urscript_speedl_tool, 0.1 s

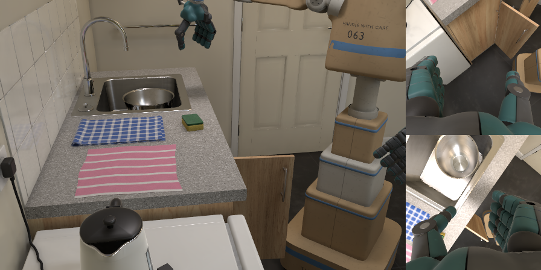R -51 385 1765, -13 97 21, 76 -4 65, 84, tips 0 -56 181, 43 53 184, 14 53 184, -14 53 184, -43 53 184. L 534 540 989, -65 73 19, 46 19 86, 156, tips 0 97 180, 43 -93 183, 14 -93 183, -14 -93 183, -43 -93 183. Camera 1550, 0 43 90, 100 1 0

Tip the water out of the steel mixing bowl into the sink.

speedl(in_tool([0.080, -0.034, 0.046, 0.04, 0.08, -0.66]), a=5) # right
rq_move(117) # right
set_thumb([0.000, 0.000, 0.000]) # right
set_index([0.000, 0.000, 0.000]) # right
set_middle([0.000, 0.000, 0.000]) # right
set_ring([0.000, 0.000, 0.000]) # right
set_little([0.000, 0.000, 0.000]) # right
speedl(in_tool([0.000, 0.000, 0.000, 0.00, 0.00, 0.00]), a=5) # left
rq_move(0) # left
set_thumb([0.000, 0.000, 0.000]) # left
set_index([0.000, 0.000, 0.000]) # left
set_middle([0.000, 0.000, 0.000]) # left
set_ring([0.000, 0.000, 0.000]) # left
set_little([0.000, 0.000, 0.000]) # left
